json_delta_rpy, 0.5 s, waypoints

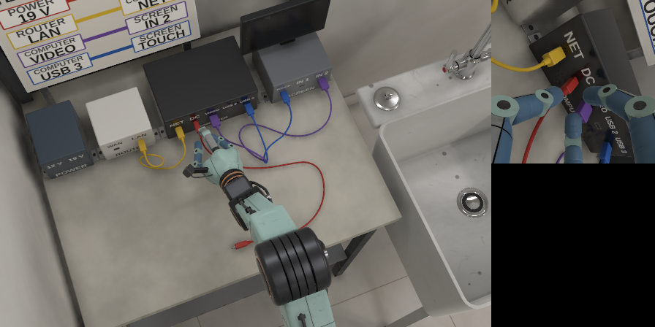R 644 -73 79, 91 -2 -41, 20 -86 47, 24, tips 0 -20 147, 17 10 146, -18 10 147. Base. Camera 83 145 1454, 31 -18 -93, -48 -88 1

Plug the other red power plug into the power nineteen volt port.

{"arm": {"position": {"x": -106.3, "y": -5.2, "z": 3.0}, "rotation": {"roll": 0.6, "pitch": 5.1, "yaw": 35.8}, "thumb": {"thumb_x": 0.0, "thumb_y": -0.1, "thumb_z": 0.0}, "index": {"index_x": 0.4, "index_y": 0.2, "index_z": 0.0}, "middle": {"middle_x": -0.1, "middle_y": 0.0, "middle_z": -0.2}}, "base": {"forward": 0.1, "left": 0.0, "turn_left": 0.0}}
